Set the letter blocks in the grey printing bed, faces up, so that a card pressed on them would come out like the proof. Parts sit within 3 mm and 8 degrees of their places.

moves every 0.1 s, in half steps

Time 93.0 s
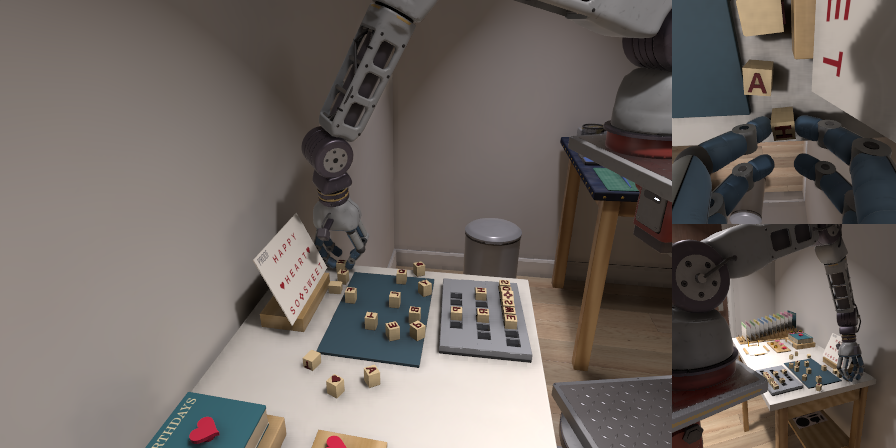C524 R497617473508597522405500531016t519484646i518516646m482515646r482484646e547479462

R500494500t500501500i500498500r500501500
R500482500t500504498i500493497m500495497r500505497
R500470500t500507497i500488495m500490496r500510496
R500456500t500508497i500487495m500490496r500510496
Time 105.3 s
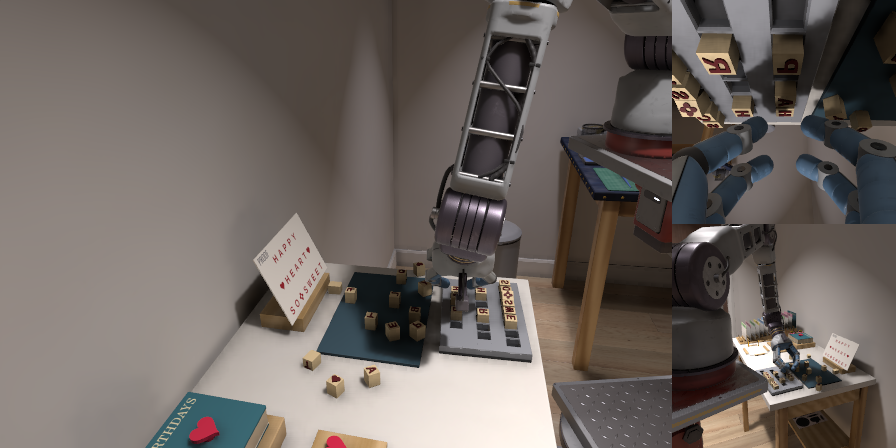C524 R548606431515570570402501520027t518479647i518522646m482519646r482482646e568476409

R575470471510504500500i500499500m500503501r500497501
R599492465512506500500
R593508467512506498500
R559512480508504498500r500499500
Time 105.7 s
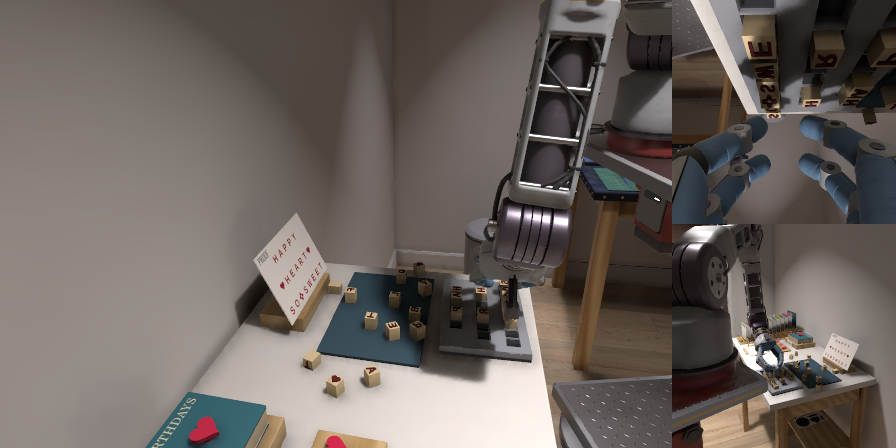C524 R566604424518564575403500523026t518479647i518521646m482521647r482480646e577474400

R524506491
hold
hold
R500512506500502500500
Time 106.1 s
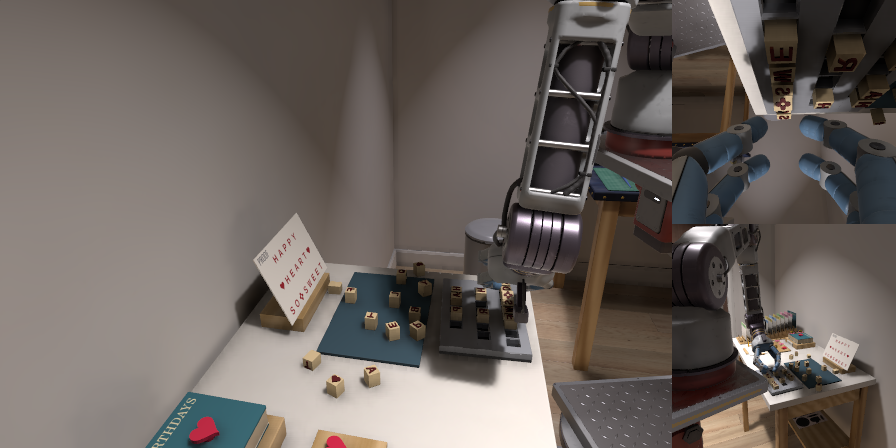C524 R567605424518564575403500524026t518479647i518521646m482521647r482479646e578475398

R502524510502504498500
R504532514
R504530514
R502524512
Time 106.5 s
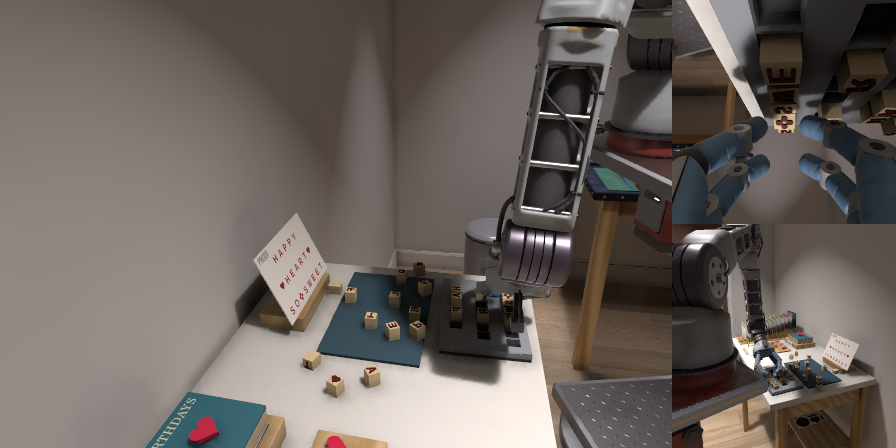C524 R568611427520563575403500526026t518479647i518521646m482521647r482479646e576480398

R500516508
R500508504
hold
hold
R500502500t500502500i500499500m500498500r500501500
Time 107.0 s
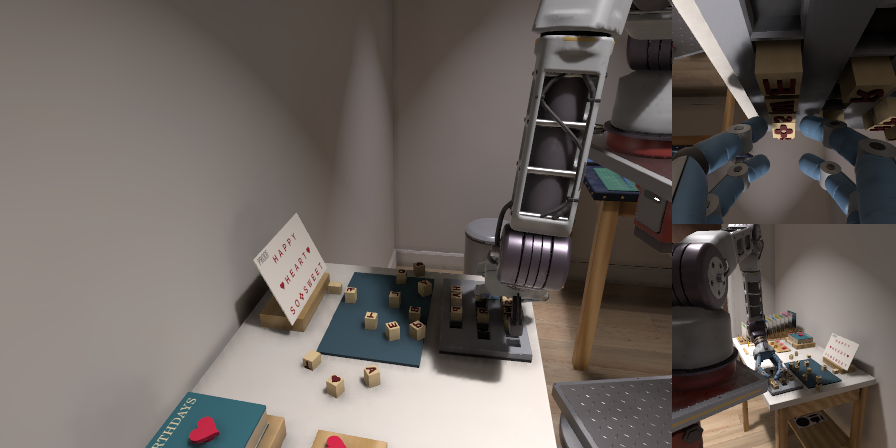C524 R568612427520563575403500526026t518479647i518521646m482521647r482479646e575482398

Rt500505500i500496500m500495500r500505500
Rt500505500i500496500
R500498500t500505500i500496500m500495500r500505500
Rt500504500i500496500m500495500r500505500
